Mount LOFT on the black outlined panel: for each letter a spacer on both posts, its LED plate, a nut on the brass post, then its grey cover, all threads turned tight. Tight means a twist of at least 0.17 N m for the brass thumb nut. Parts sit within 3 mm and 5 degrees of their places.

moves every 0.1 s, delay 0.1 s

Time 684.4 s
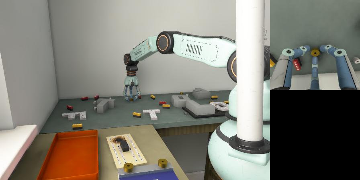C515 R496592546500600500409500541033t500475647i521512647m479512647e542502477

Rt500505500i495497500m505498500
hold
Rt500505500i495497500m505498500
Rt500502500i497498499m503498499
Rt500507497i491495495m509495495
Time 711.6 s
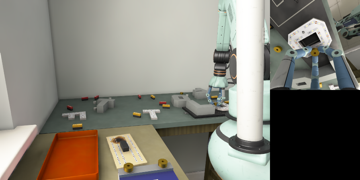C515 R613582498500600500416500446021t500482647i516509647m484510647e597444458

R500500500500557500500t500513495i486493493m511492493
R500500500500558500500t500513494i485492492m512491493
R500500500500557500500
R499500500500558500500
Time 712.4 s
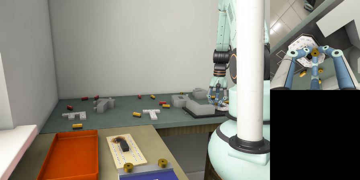C515 R613583498501600500470500595019t500483647i515508646m485509646e597444458

R500499501500557501500
R500499500500558500500
R500500500500558500500
R500499500500559500500
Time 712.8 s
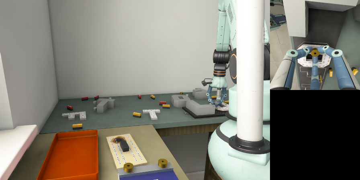C515 R613583498500600500544500590019t500483647i515508646m485509646e597444458

R501499500500559500500
R501500500500559500500
R500499500500558500500
R500499500500558500500
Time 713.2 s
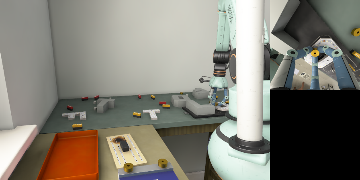C515 R613583498500600500597500523019t500483647i515508646m485509646e597444458

R501499500500557500500
R500499500500559500500
R500499500500559500500
R500499499500559500500
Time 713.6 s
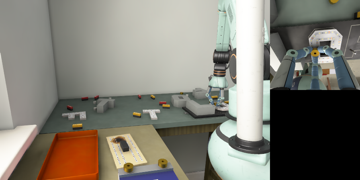C515 R613583498500600500580500441019t500483647i515508646m485509646e597444458

R500499499500559500500
R500499499500558500500
R500499499500558500500
R500499500500554500500
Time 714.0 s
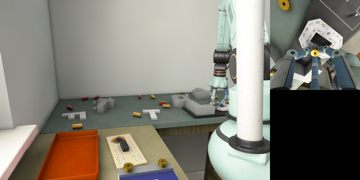C515 R613583498500600500507500400019t500483647i515508646m485509646e597444458

R500499500500535500500
R500499500500513500500
Rt500510495i488494494m511492494
Rt500509496i490495495m509494495
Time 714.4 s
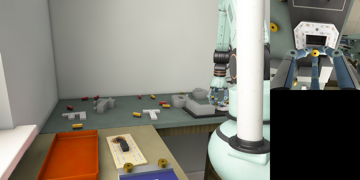C515 R613583498500600500475500403019t500483647i515509646m484509646e598444458

hold
hold
Rm509493495
R499498499
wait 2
R500499500499495500500t500507497i492496496m507495496
R500498500499487500500t500502499i497499499m503498499
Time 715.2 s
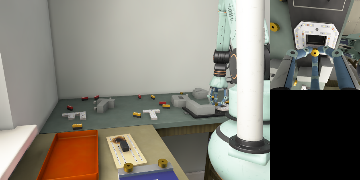C515 R613583498500600500479500402019t500483647i515509647m484509646e597444458

R499498500500469500500t500499500i501500500m499501500
R499499500501451500500t500497500i503501500m498502500
R500499499501442500500t500495500i505502500m496503500
R500500500500439500500t500493499i505502499m495504500
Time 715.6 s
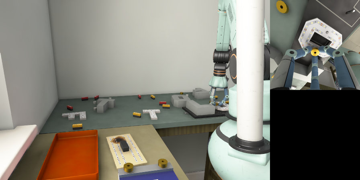C515 R613582498500600500541500409026t500479647i518511647m482510646e597443458

R500500500500439500500t500496499m497502500
R500500500500441500500i502501500
R501500500500440500500
R500500500500440500500
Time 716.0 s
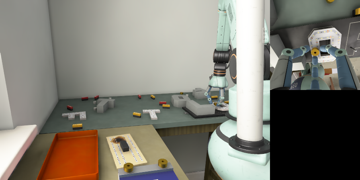C515 R613582498500600500597500475034t500475646i522513647m479512646e597444458

R500500500500439500500
R500500500500440500500
R500500500500441500500
R500500500500440500500
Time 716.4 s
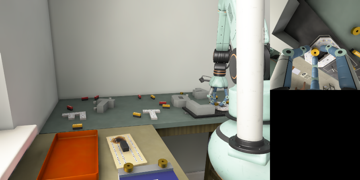C515 R613582498500600500580500561034t500475646i522513647m479512646e597444458

R500500500500440500500
R500500500500439500500
R500500500500440500500
R500500500500441500500
